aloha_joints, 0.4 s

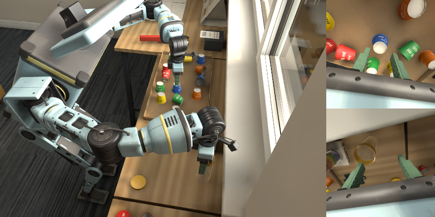R joints 132 32 -92 56 96 -97 24, 658 -301 173, -1 1 -100, 0 -100 -1, 78. L joints 131 45 -101 109 95 -84 75, 496 207 85, 0 0 -100, 20 -98 0, 49. Torso joints 337. Base. Camera 614 -846 1002, -12 67 -73, 98 17 0
[2.286, 0.779, -1.760, 1.894, 1.654, -1.467, 1.306, 0.44, 2.301, 0.555, -1.609, 0.980, 1.673, -1.700, 0.425, 0.71, 0.337, 0.000, 0.000, 0.000]

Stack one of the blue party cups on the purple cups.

[2.239, 0.780, -1.776, 1.884, 1.609, -1.431, 1.299, 0.44, 2.301, 0.556, -1.609, 0.980, 1.673, -1.700, 0.425, 0.71, 0.337, 0.000, 0.000, 0.000]
